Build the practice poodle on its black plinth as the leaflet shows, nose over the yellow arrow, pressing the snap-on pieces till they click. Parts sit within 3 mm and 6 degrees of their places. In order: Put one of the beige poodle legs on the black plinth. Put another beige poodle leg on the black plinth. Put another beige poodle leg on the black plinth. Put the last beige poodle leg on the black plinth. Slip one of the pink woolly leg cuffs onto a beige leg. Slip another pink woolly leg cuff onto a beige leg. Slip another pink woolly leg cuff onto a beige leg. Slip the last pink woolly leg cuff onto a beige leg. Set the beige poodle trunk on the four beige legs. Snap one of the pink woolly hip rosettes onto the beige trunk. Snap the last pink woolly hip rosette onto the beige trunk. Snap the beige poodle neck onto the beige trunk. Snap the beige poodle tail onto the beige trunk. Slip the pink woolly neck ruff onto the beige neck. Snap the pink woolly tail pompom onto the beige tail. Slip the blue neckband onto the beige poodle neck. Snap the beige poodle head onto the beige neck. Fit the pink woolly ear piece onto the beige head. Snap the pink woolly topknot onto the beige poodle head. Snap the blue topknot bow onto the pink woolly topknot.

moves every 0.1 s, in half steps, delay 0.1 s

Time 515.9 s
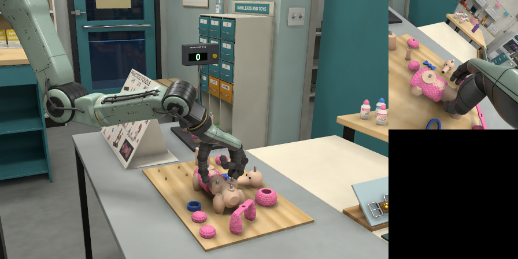C518 R523619497500600500592500538061t520516649i531596650m508597650r487549579e418571514

R500520500
R500506500
hold
hold
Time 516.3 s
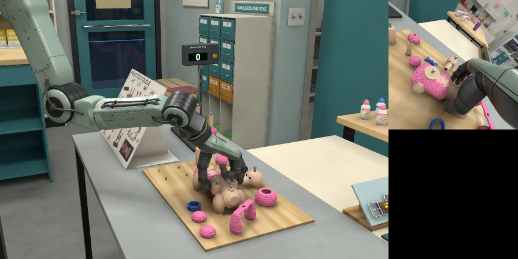C518 R523624497500600500592500538061t520516649i531596650m508597650r487549579e418571514

Rt500505500i500497500m500497500
Rt500506500i500495500m500495500
Rt500506500
Rt500504500i500495500m500495500
Rt500504500i500495500m500496500
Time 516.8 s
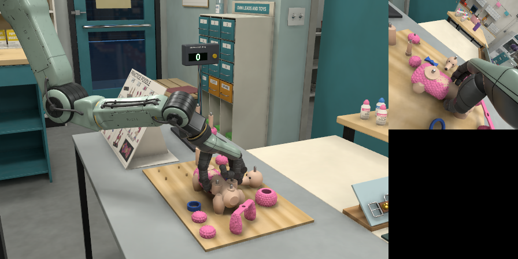C518 R523624497500600500592500538052t520521649i531592650m508592649r487549579e418571514

Rm500496500
Rt500503500i500499500m500496500
Rt500499500i500501500m500495500
Rt500501500i500499500m500500501
Rt501513498i500494499m500495499r500500499
Rt502526494i499487497m500490496r500500496
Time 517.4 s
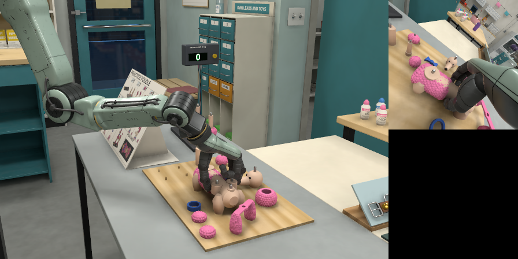C518 R523624497500600500592500538047t520522649i531589650m508587650r487549579e418571514

Rt503534490i498484496m499485494
R501490502t503532491r500500496
R500472504t503533491i498483497m499484495r500500497
R499450522r500500497
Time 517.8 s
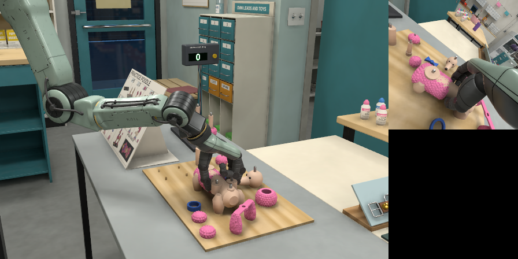C518 R523623497500600500592500538042t520525648i530587649m508587649r487549575e418571514

R494434551m500485495r500501497
R492426578
R489430602i499483496r500501497
R489436612
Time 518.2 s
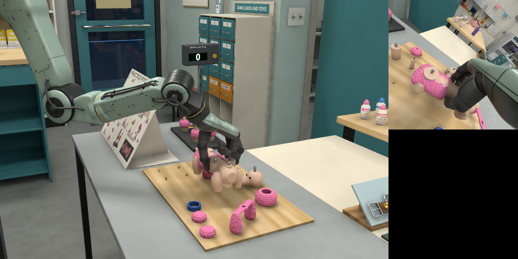C518 R522610507500600499592500538042t520525649i530587650m508586649r487550572e416572518

R488442615501502502500r500501497
R487446618
R489450621
R489454621
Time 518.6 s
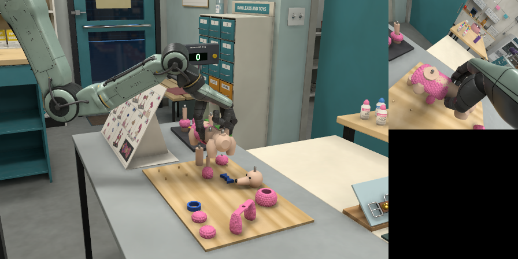C518 R519597533500600499593501537042t520525649i530587650m508586649r486551568e414573525

R487456622502500499500
R488462624
R488468624503500501500
R486474625
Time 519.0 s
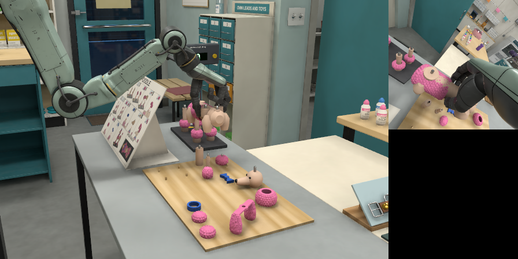C518 R517588560501600499593500537042t520525649i530587650m508586649r487551568e416573533

R487478627
R486484629502502499500
R488488628
R486496629
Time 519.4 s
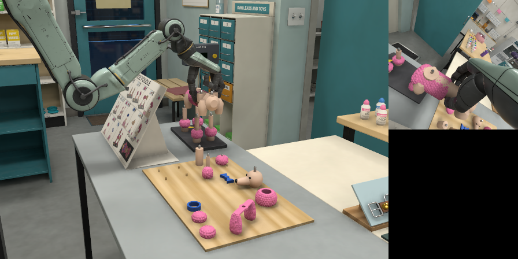C518 R514583588500600499593500536042t520525649i530587650m508586649r487551568e420570544

R487504627
R488514619
R489526606
R492534578
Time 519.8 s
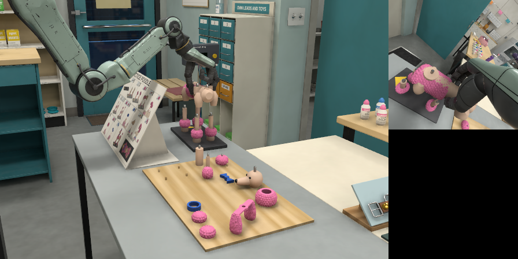C518 R511585617500600499593500536042t520525649i530587650m508586649r487551568e423566557

R495536542
R498526514
R501510502
R501500497
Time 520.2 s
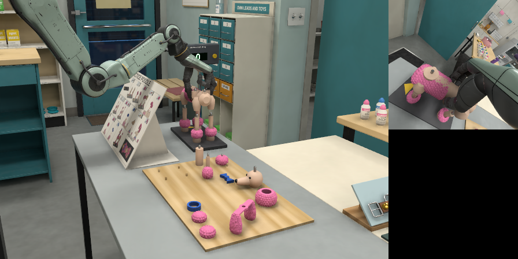C518 R510592629500600499593500536042t520525649i530587650m508586649r487551568e422565561

hold
hold
R501500497503502501500
R501500497505502502500
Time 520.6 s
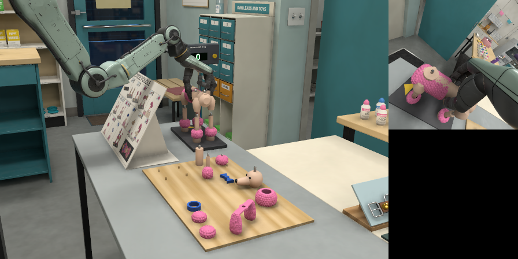C518 R510592628500600500593500536042t520525649i530587650m508586649r487551568e422565561

R501500497506500504500
R501502497506500504500
R501504497505500502500
R501506497504500500500
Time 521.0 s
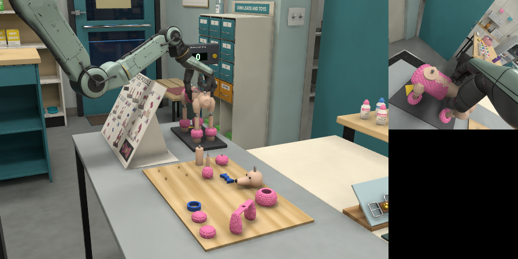C518 R510593628498600504594501535042t520525649i530587650m508586649r487551568e422565560

R499510498503500501500
R499514498
R500514500
R500512500
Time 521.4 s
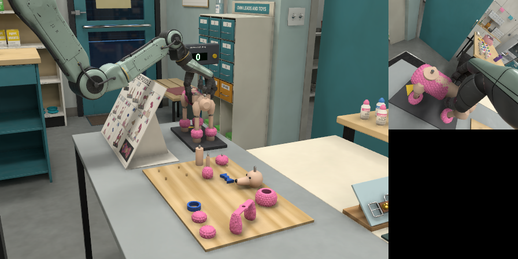C518 R510596628497600505594501535042t520525649i530587650m508586649r487551568e422566559

hold
R499500498
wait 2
Rt501517496i499491498m499493498
Rt500501500i500499500m500499500
Rt500499500i500501500m500501500
hold
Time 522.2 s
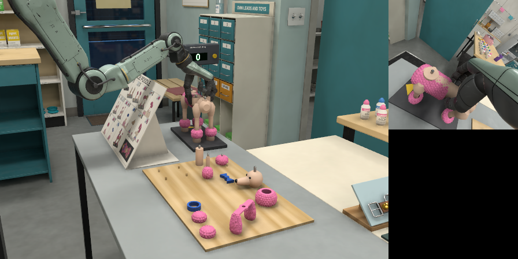C518 R510597628498600505594500535045t520524649i531588650m508587650r487551568e421566558

R500500500t500500499i500501500m500501500
Rt500499500i500501500m500501500
Rt500495500i500505500m500505500r500500501
R500492500t500491500i500508500m500510500r500498505
R500478500t500493500m500508500r500499506
R500464500t500496500m500504500r500499507
